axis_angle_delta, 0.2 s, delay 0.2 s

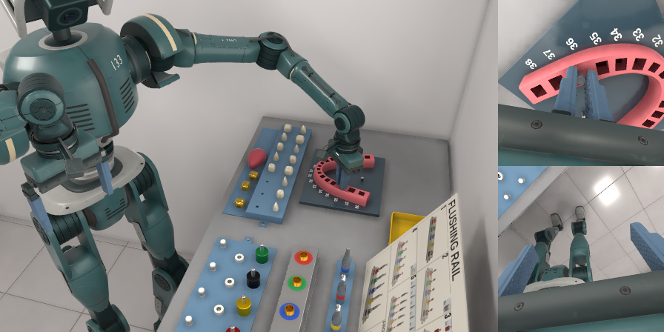R 358 -213 370, 0 0 -100, 0 -100 0, 110. L 487 462 55, 0 0 -100, -89 46 0, 11. Base. Camera 997 -460 923, -54 58 -62, 74 67 -3

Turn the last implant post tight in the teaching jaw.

right position: 0.0 0.0 0.0
left position: -0.1 0.1 0.0; rotation: 0.00 0.00 -1.00 43.4; gripper: 0.8
base: 0.0 0.0 0.0
